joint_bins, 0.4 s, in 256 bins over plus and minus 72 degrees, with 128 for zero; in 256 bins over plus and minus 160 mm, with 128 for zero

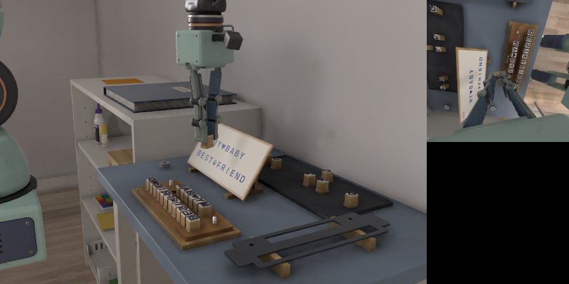R joints -13 7 -8 119 1 54 72, 410 34 140, 0 -1 -100, -92 -39 0, 17. Torso joints 270. Base. Camera 59 -674 333, 44 86 -26, 89 -46 0

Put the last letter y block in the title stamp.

122 129 129 149 129 106 169 17 128 128 128 128
